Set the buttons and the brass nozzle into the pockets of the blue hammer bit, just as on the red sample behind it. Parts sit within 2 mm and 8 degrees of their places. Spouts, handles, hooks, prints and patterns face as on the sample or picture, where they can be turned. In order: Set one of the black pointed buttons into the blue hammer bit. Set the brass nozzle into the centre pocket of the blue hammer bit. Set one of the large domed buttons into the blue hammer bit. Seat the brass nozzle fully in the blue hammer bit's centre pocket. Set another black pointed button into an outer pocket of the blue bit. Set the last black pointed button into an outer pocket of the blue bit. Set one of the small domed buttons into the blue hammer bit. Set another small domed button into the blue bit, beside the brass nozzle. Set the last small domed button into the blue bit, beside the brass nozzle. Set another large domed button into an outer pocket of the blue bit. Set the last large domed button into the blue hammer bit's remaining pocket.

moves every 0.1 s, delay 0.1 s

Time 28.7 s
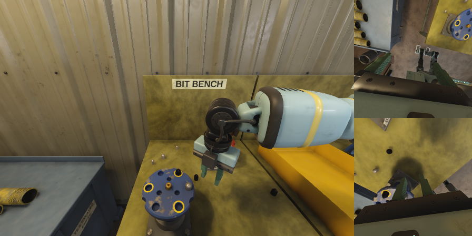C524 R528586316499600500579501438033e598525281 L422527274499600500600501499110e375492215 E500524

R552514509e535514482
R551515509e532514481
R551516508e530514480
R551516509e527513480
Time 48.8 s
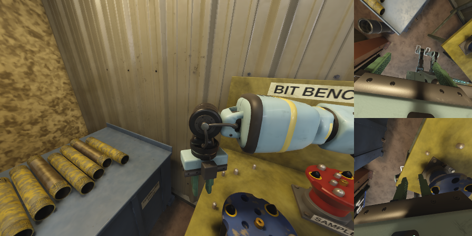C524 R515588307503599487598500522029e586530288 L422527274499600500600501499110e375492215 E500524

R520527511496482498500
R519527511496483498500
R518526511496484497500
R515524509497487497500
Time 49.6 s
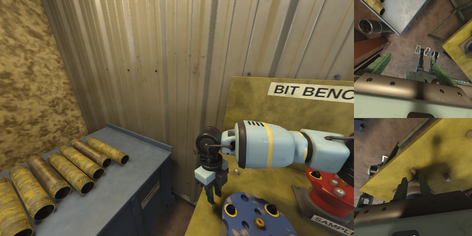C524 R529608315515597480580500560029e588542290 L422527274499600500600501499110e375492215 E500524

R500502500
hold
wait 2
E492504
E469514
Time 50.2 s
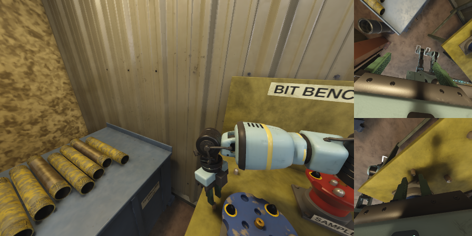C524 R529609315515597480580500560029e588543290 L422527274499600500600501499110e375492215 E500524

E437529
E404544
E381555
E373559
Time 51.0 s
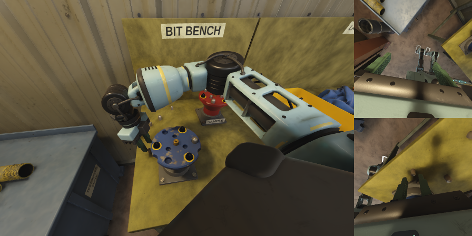C544 R460602316524597496517500599029e520535339 L411520213500600499573501568110e417484138 E457544

hold
hold
hold
hold
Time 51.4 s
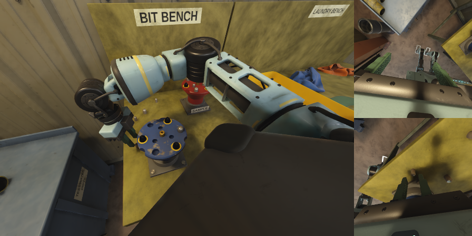C546 R455601314524597497511500599029e513535340 L412519208500600499569501572110e423484133 E453546

hold
R501502500
R503505501
R504508502
R503510501
R502511500
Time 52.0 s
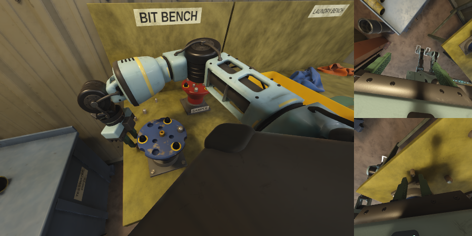C546 R456603315524597497511500599029e514536341 L412519208500600499569501572110e423484133 E453546

R502511500
R501508500
R501506500
hold
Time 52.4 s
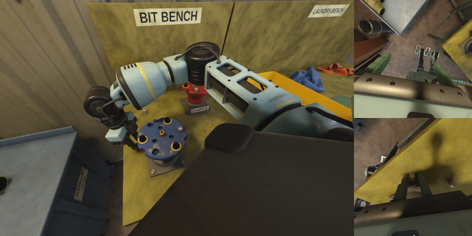C546 R457607315524597497511500599029e514538341 L412519208500600499569501572110e423484133 E453546

hold
R500500500500500500471
hold
hold
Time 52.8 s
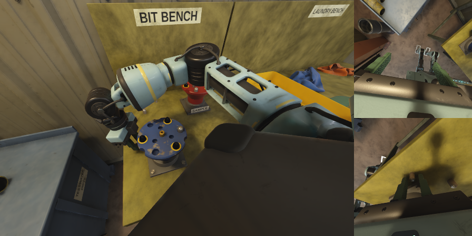C546 R457608315524597497511500599029e514538341 L412519208500600499569501572110e423484133 E453546

hold
R499498500
R498488501
R496475501
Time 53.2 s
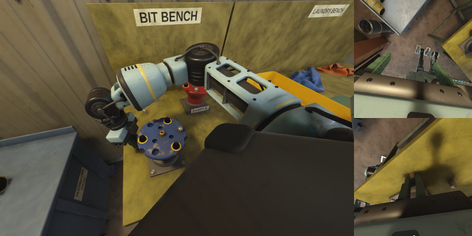C546 R457608315524597497511500599013e514538341 L412519208500600499569501572110e423484133 E453546

R496461501
R498450501e503473497
R503445500e505471497
R510445497e510472498
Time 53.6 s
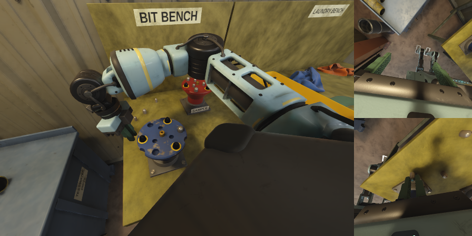C546 R456593315524597497510500599013e515531340 L412519208500600499569501572110e423484133 E453546

R520450494e518475501
R530457491e524478503
R541469488e532483506
R549481485
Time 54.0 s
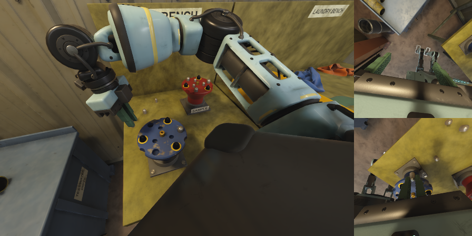C546 R466570312524597498510500599013e526518342 L412519208500600499569501572110e423484133 E453546

R552494484
R551504484
R541510487e531504506
R530512491e523504504
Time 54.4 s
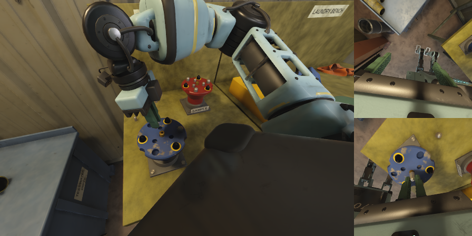C546 R485567306524597498510500599013e538518344 L412520208500600499569501572110e423484133 E453546

R516511495e511504502
R506509498
R501506500
hold
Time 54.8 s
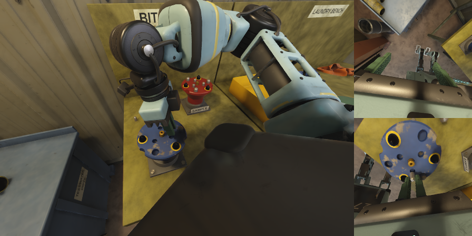C546 R493572304524597497510500599013e545520346 L412519208500600499569501572110e423484133 E453546

R500501500
hold
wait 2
R500503500
R501507501
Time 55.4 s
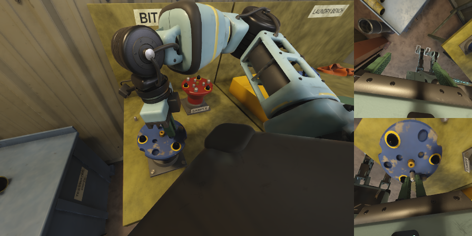C546 R493573304524597497511500599013e545520346 L412519208500600499569501572110e423484133 E453546

R501509501
R501509501
R501510500
R501512500
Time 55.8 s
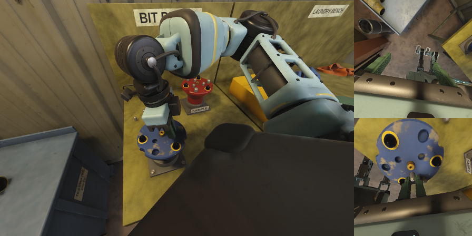C546 R494576304524597497511500599013e545522346 L412519208500600499569501572110e423484133 E453546

R501514501
R502513501
R502512501
hold
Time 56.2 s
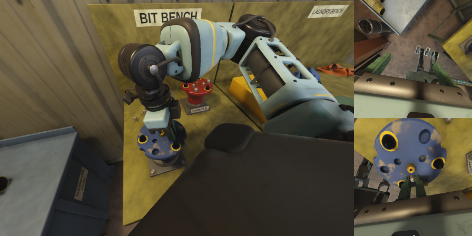C546 R493578304523597497511500599013e545524347 L412520208500600499569501572110e423484134 E453546

hold
R501507501
R501502500500500499510
R500501500501500499508
R500501499
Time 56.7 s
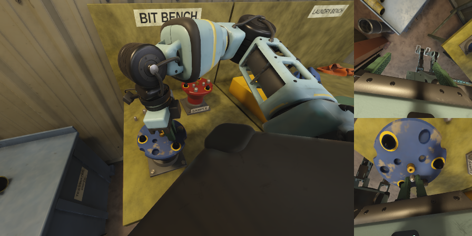C546 R494578304524597497511500599023e545524347 L412519208500600499569501572110e423484133 E453546

hold
R500499500500500500500
R499490501e502491498
R496481504500501501500
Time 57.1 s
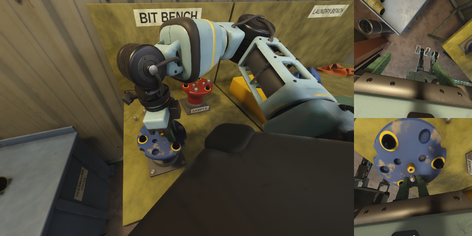C546 R494578304524597498511500599021e545522346 L412519208500600499569501572110e423484133 E453546

R485481515500503503500
R474488526500504504507
R466498535501505504500e491502500
R462505538501505504500e487504500
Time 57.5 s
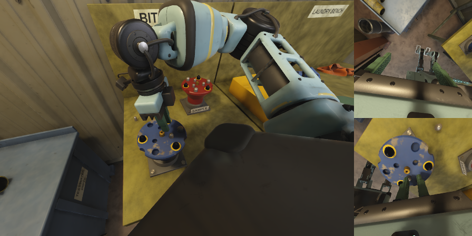C546 R486571312520598497515500599028e543521346 L412519208500600499569501572110e423484134 E453546

R461511539501505505500e485506500
R461515539502505506500
R461518539502505506500
R462521538502505505500
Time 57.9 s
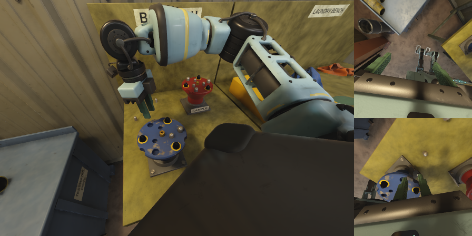C546 R471575326514599497522500598028e538524346 L412519208500600499569501572110e423484134 E453546

R463524537502505505500
R464527535502506506500e476512497
R466531533502506506500
R469534529502505505500
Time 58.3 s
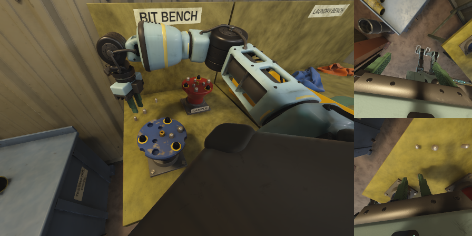C546 R454586344505600498531500595028e526531345 L412519208500600499569501572110e423484134 E453546

R477533521502504504500
R486529512502502503500
R493520505501501502500
R498511501
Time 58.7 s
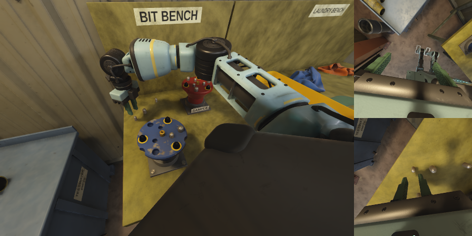C546 R446598352501600500535500594028e521536344 L412519208500600499569501572110e423484133 E453546

R499505500
hold
R500501500
hold
